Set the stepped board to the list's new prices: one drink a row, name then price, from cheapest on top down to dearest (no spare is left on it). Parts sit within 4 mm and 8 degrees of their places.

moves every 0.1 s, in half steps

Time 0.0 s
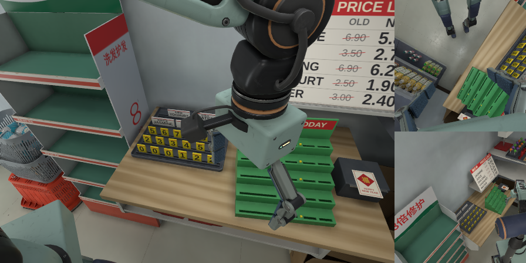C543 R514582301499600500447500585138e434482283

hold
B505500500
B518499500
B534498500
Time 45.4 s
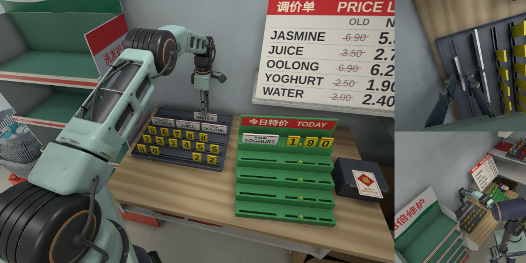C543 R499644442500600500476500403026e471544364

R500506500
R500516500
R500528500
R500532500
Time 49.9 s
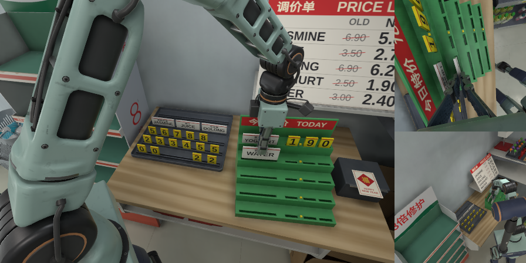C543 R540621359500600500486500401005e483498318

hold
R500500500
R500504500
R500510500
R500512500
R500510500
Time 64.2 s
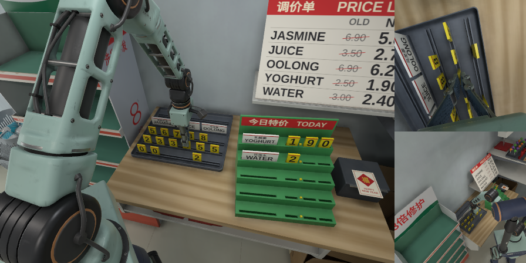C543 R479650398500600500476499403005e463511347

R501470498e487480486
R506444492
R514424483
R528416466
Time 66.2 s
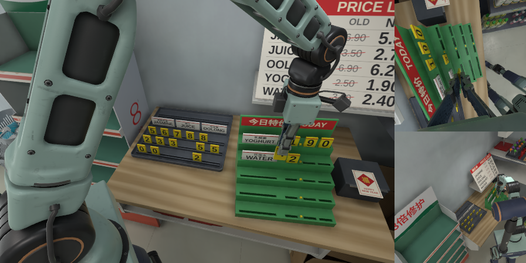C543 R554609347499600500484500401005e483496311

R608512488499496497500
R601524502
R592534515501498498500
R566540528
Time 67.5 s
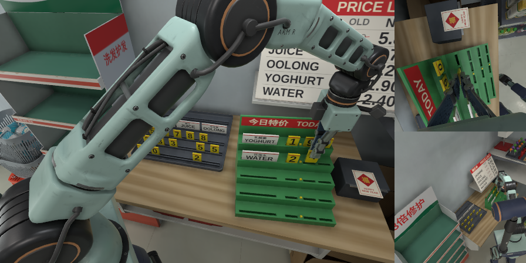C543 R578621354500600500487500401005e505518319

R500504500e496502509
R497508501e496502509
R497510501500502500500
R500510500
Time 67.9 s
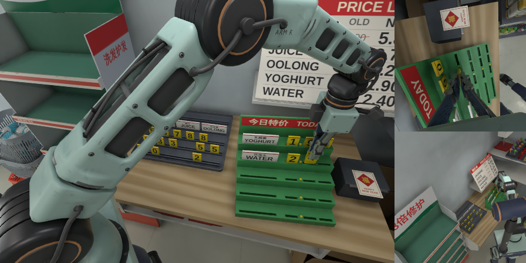C543 R578623354500600500486500401005e505518320

R500512500
R500512500
R500510500
R500512500
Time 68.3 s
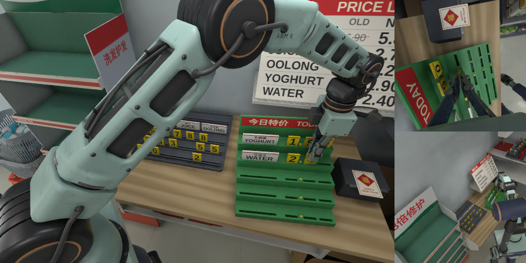C543 R578625354500600500486500401005e505519320

R500510500
R500506500
hold
hold
R500502500500500500510
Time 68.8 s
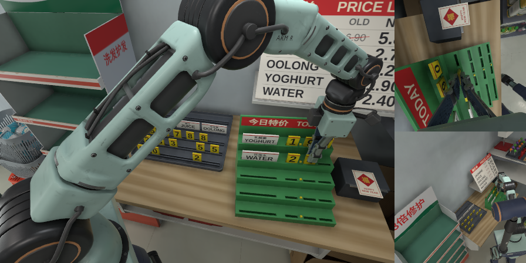C543 R578626354500600500486500401005e506519320

R500502500500500500509
hold
hold
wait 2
R500486500
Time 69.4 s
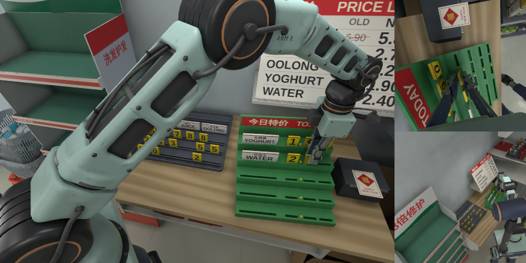C543 R578626354500600500486500401015e506519320

R494472501
R479454502
R458444505
R430448510
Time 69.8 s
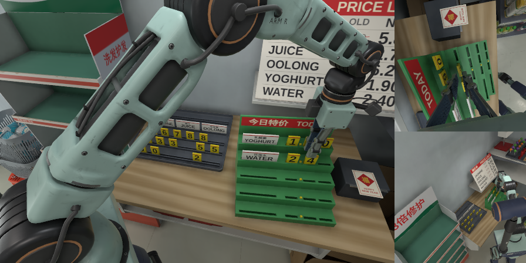C543 R574617355500600501486501401015e501513319

R408462514498502499500
R398478514497504501500
R395490515499502502511
R394498516501502503500
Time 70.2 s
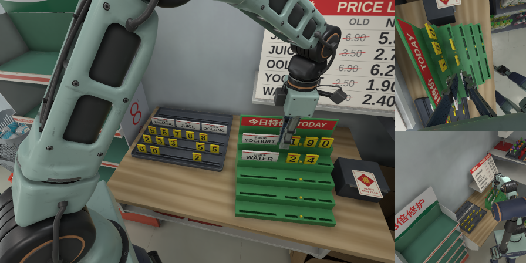C543 R555612357501600500484500401015e485500317

R392500515
R393502518499502502500
R393504521499504502500
R395508522e448478498
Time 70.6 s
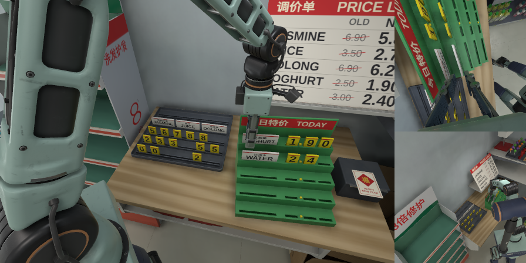C543 R528612362501600500482500402026e473492314

R395512522e451482500
R394514526499502502500
R397518529
R400522533501502503500
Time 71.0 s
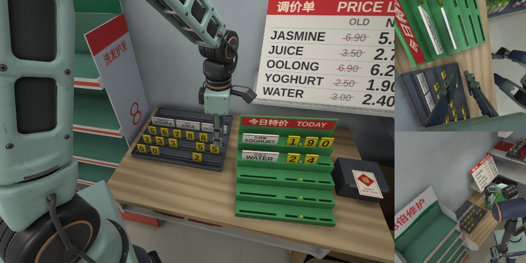C543 R505615367501600500481500402026e463489314

R400526535501504503500
R403530535
R403534538502502501500
R407536540502502501500
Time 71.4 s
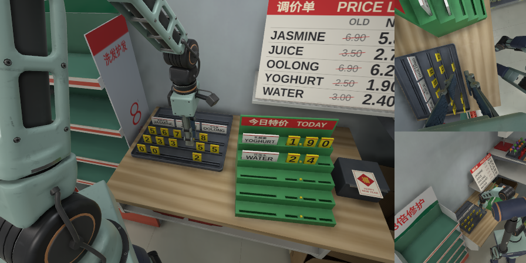C543 R484622375500600500478500402026e457489319

R408536541
R410540542499502502500
R409542544501504503500e466522549
R413542542e464524548
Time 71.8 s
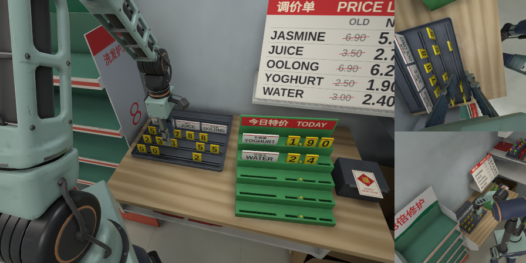C543 R464630384500600499476499403026e451493329

R418544538502502501500e468526546
R434544532e476528542
R452540520
R472528512
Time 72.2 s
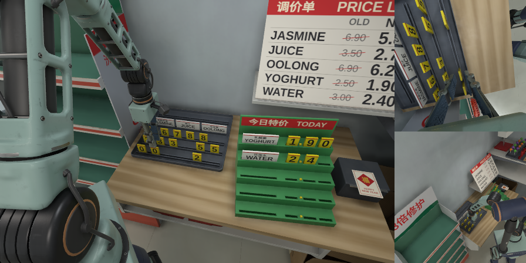C543 R449640391500600500475500403026e445499338

R487516505
R498508503
R500506500
hold
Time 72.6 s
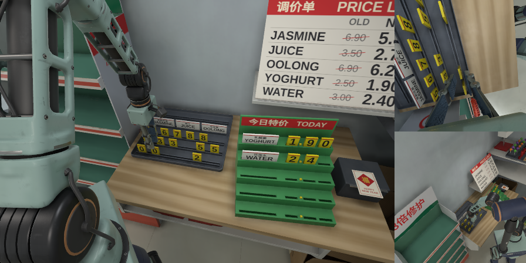C543 R448642392500600500476500403026e444501340

R501502498
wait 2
R500500500
hold
R500502500
R500508500
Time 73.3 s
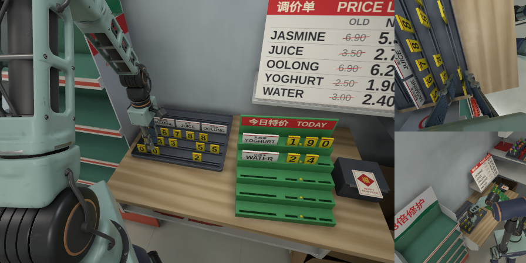C543 R448643391500600500476500403026e445501340

R502516501
R502528501
R500534500
R500526500
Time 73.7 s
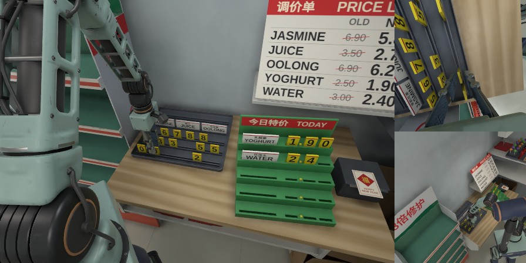C543 R448649391500600500476500403026e445504344

R500514500500500500474
R500508500
hold
hold
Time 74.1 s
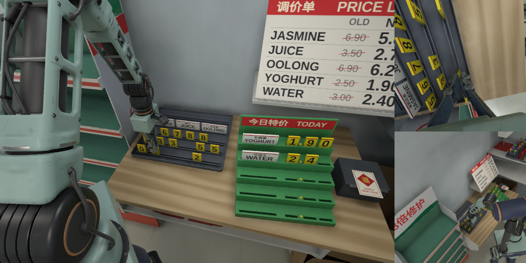C543 R448651392500600500476500403006e445506345

R500500500
hold
hold
R500488500
R501472498
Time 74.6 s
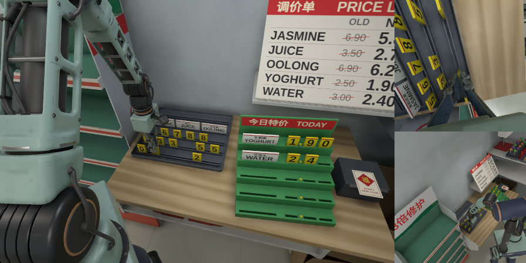C543 R448650392500600500476500403005e445505345

R509448494
R520430489
R544426479
R566434468498498499500
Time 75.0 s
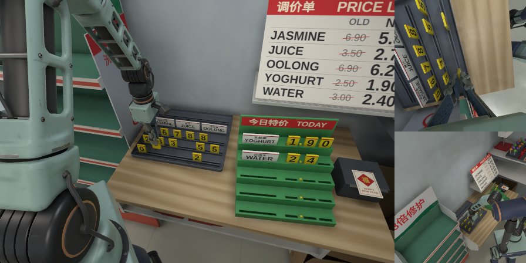C543 R453636389500600500476500403005e447497334

R582452459
R591466453498498499500
R595476454e527484465
R595482454498498499500
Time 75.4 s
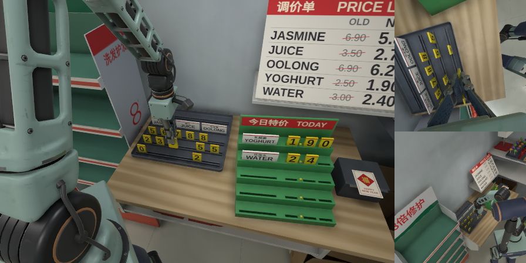C543 R472627380500600500477500403005e454491324

R596482452
R597482451498498499500
R596482452500496500500
R596484452
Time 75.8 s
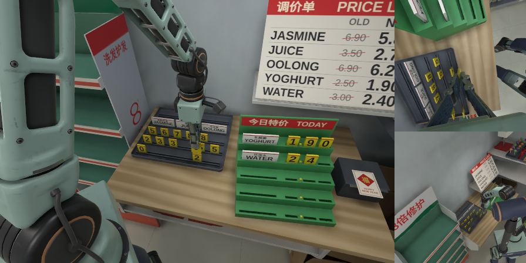C543 R493624369499600500479500402005e461490317

R596484452499498497500
R595482454
R594482453498498499500
R596482452
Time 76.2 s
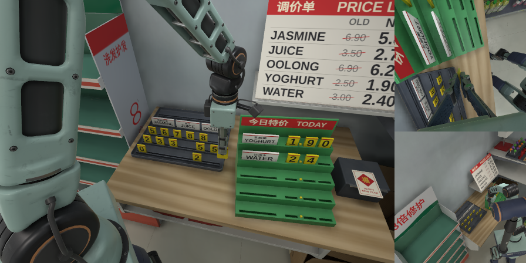C543 R514620359499600500481500402005e468490313

R596482452e530508492
R595482454499498497500e531510494
R595484454499496497500e536512493
R597486458
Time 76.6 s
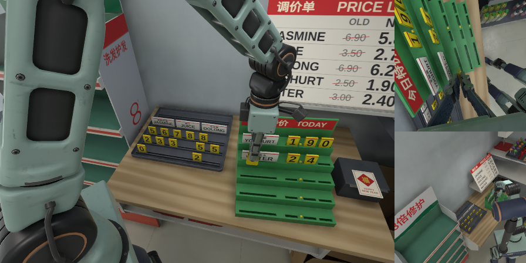C543 R535616349500600500483500402005e476492311

R599488462
R600488465500498500500
R604492470
R605496478499498497500
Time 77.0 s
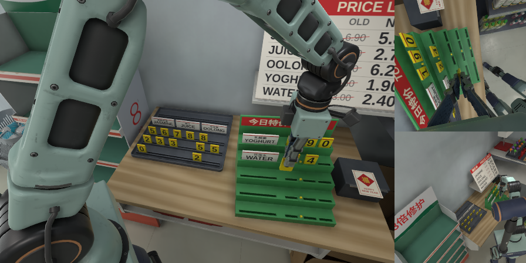C543 R557613341499600500484500401005e488498310

R605502492499498497500
R605508507
R595520524501498498500
R582526540
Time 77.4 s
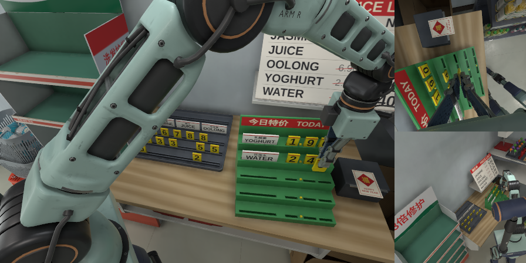C543 R577615341499600500485499401005e504512313

R559526548
R536524547
R517516539
R506508526501498498500
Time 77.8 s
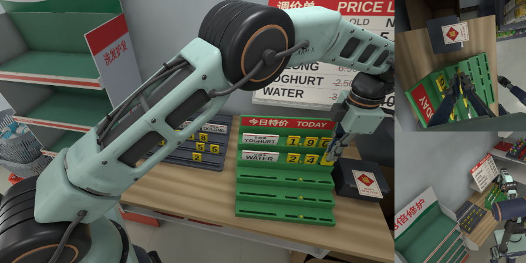C543 R589621351499600500486500401005e511526318

R502502511
R501504503
hold
R500502500
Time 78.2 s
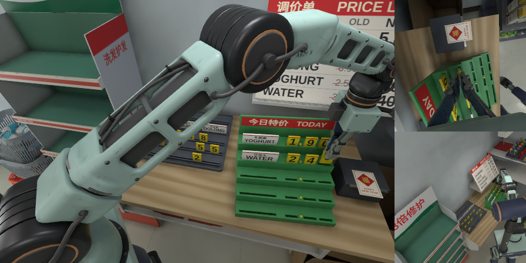C543 R589621353500600500487500401005e512526318

hold
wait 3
R500504500
R500510500
R498512499
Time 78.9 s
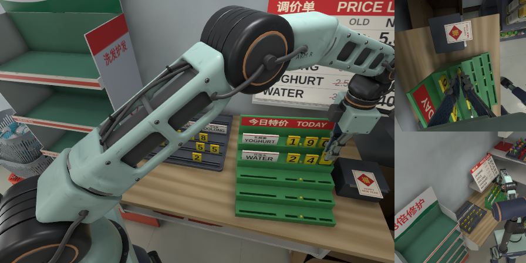C543 R589623353500600500487500401005e512527318

R501510498
R500510500
R500512500e499504509
R500512500
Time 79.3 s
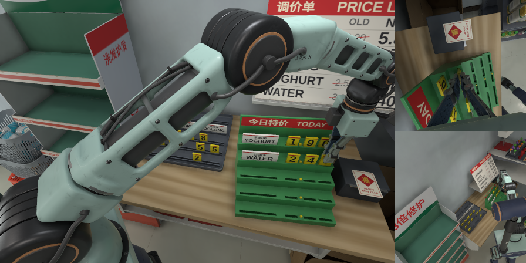C543 R589625353500600500486500401005e512528319

R500510500
R500506500
hold
hold
R499502502500500500510
